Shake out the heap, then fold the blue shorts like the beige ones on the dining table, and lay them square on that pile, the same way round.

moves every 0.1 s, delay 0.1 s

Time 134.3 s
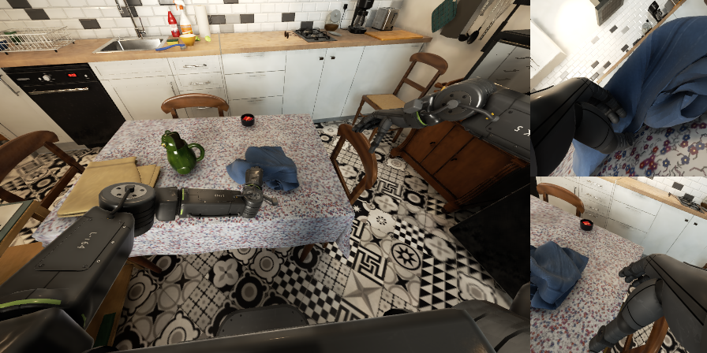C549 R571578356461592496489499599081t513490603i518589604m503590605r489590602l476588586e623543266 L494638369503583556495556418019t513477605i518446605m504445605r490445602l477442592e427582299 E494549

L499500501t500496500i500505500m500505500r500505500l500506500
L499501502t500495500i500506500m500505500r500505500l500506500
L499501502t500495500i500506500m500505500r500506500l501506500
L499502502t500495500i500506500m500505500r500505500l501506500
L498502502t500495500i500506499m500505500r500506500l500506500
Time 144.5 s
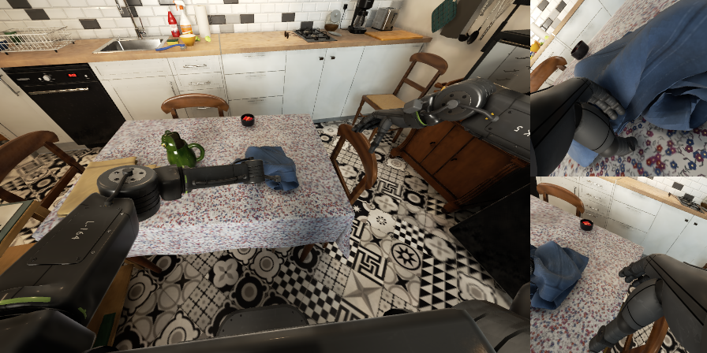C549 R571578356461592496489499599081t513490603i518589604m503590605r489590602l476588586e623543266 L493639369500600508502508400032t513484605i517440605m503438605r489439602l477435592e432573303 E494549

Lt500496500i500505500m500504501r500505500l500503500
Lt500495500i500506500m500504501r500506500l500503500
Lt500495500i500506500m500504501r500506500l500503500
Lt500495500i500506500m500505500r500506500l500504500
Lt500495500i500506500m500505500r500506500l500504500
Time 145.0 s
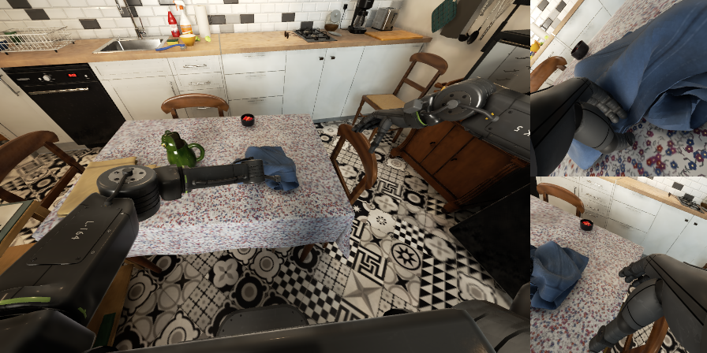C549 R571578356461592496489499599081t513490603i518589604m503590605r489590602l476588586e623543266 L493639369500600508502508400019t513477605i517447606m503444605r489447603l477440592e432573303 E494549

Lt500496500i500507499m500505500r500506500l500505500
Lt500495500i500507500m500504501r500506500l500506500
Lt500495500i500507500m500504501r500506499l500506500
Lt500495500i500507500m500504501r500507499l500506500
Lt500495500i500508498m500505500r500506500l500506500
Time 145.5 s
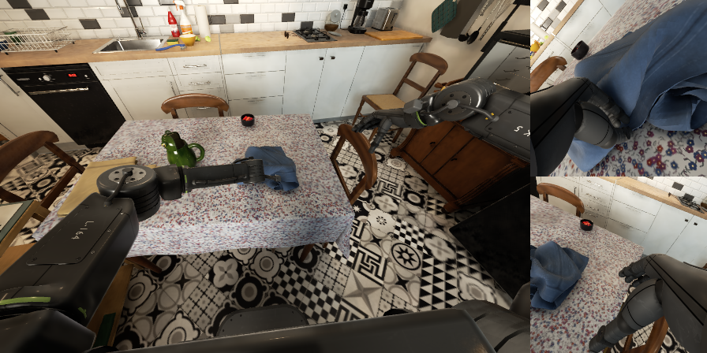C549 R571578356461592496489499599081t513490603i518589604m503590605r489590602l476588586e623543267 L493639369500600508502508400005t513471605i517455606m504451605r489455602l477448592e432573303 E494549

Lt500495500m500505500r501505500l500506500
Lt500494500m500504501l500506500
Lt500493500m500503501l500506499
Lt500492499m500499501l501506499
Lt501488496i499505498m500501499
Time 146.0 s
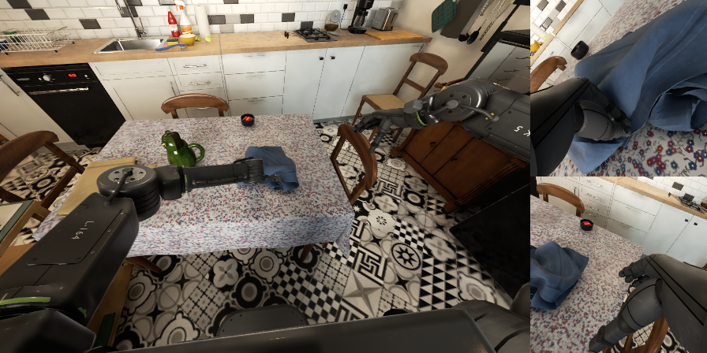C549 R571578356461592496489499599081t513490603i518589604m503590605r489590602l476588586e623543267 L493639369500600508502508400000t512467606i518459605m504458605r490461602l476457592e432573304 E494549

Lt503471488i498514493m500507497
Lt506460477i497522488m501511495
Lt508460474i496524486m501511495
Li496522487
Lt508467477
